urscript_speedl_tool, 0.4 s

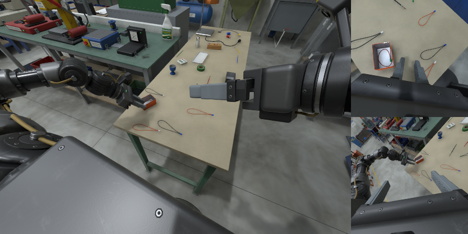R 83 157 200, -59 52 62, 80 29 52, 110. L -163 461 461, 64 74 20, 30 1 -96, 26. Camera 557, 0 77 63, 100 0 0

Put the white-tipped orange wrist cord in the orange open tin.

speedl(in_tool([0.000, 0.000, 0.000, 0.00, 0.00, 0.00]), a=5) # right
rq_move(0) # right
speedl(in_tool([0.005, 0.180, 0.024, -0.44, -0.02, 0.48]), a=5) # left
rq_move(186) # left
